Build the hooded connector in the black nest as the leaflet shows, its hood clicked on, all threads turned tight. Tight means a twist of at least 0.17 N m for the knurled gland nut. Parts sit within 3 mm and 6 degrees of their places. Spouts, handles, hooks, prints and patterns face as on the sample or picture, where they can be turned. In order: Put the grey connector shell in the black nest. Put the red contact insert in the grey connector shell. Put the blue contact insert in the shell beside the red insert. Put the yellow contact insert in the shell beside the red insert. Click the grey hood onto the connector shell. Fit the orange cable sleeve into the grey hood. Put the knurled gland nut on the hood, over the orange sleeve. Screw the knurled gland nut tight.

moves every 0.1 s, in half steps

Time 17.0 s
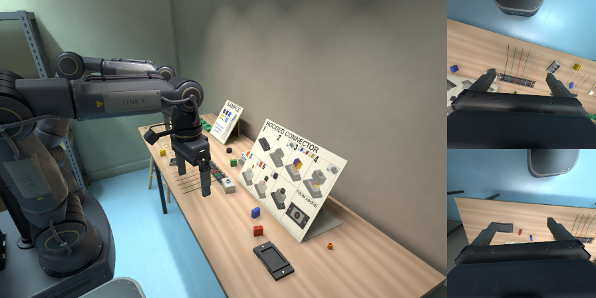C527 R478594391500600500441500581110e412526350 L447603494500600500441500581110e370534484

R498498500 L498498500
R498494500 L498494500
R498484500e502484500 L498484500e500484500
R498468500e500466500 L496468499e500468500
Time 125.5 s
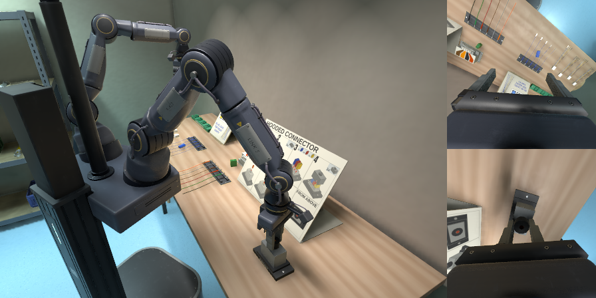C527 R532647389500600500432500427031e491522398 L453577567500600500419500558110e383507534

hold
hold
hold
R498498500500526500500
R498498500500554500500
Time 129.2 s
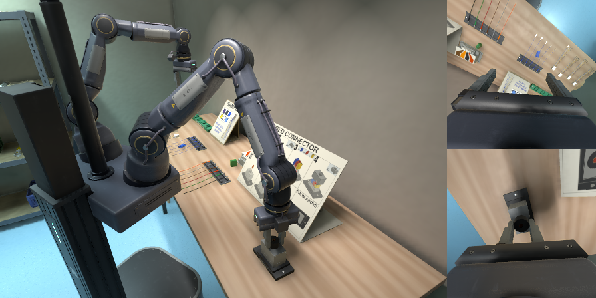C527 R532648389500600500597500525031e505524425 L453577567500600500419500558110e383507534

R497498506502510500500
R497498506502508500500
R498498500500500500500
hold
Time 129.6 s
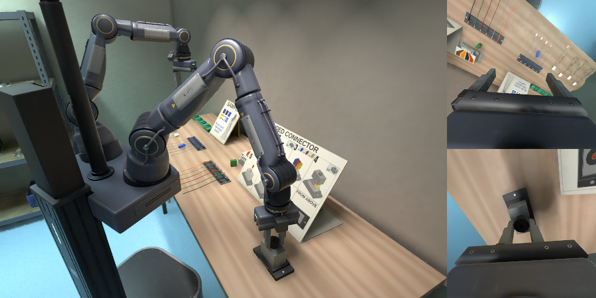C527 R532648389500600499597500523031e505524425 L453577567500600500419500558110e383507534

hold
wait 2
R498498500500504500500
R498498500500508498500
hold
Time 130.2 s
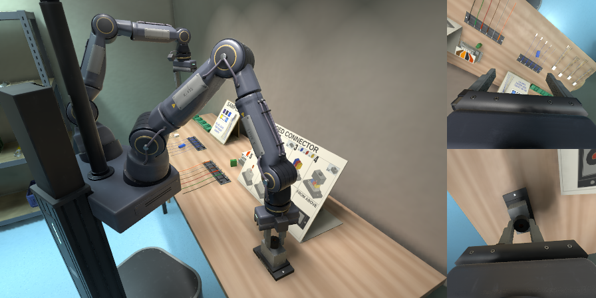C527 R532648389500600499598500522031e505524425 L453577567500600500419500558110e383507534

hold
R498498500502508500525
R498494500
R498478500
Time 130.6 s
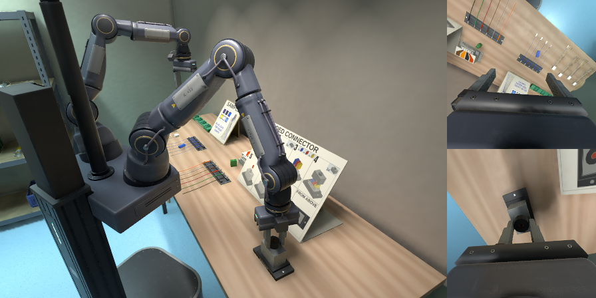C527 R532647389500600500598500521040e505524425 L453577567500600500419500558110e383507534

R496456499500506498540
R492430501500504498536
R489410505
R483406508
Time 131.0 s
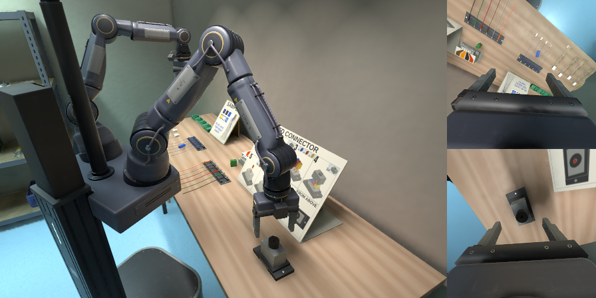C527 R531633389501600500598499518090e496515427 L453577567500600500419500558110e383507534

R476420511
R481442508
R487464504
R494484501
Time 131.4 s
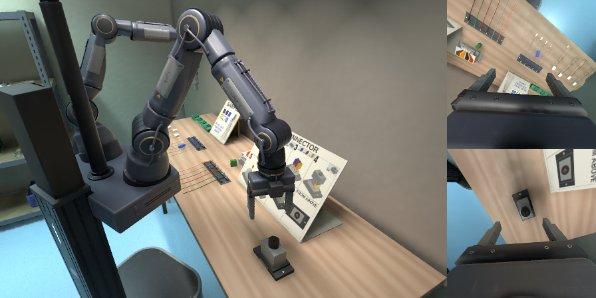C527 R527621391501600500598499518090e485507428 L453577567500600500419500558110e383507534

R496494501
hold
hold
hold
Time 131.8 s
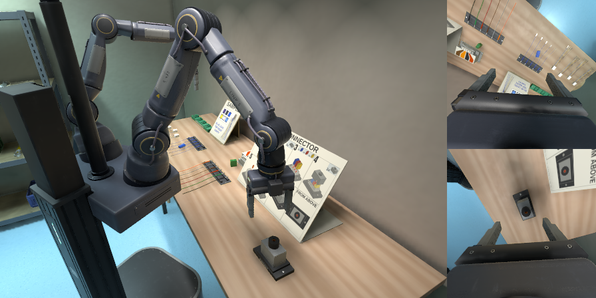C527 R527620391500600500598500518090e485506428 L453577567500600500419500558110e383507534

hold
hold
hold
hold
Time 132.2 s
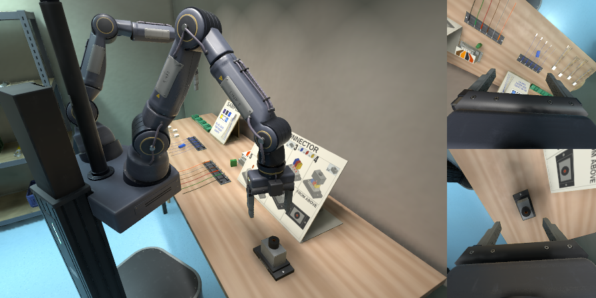C527 R527620391500600500598500518090e485507428 L453577567500600500419500558110e383507534

done
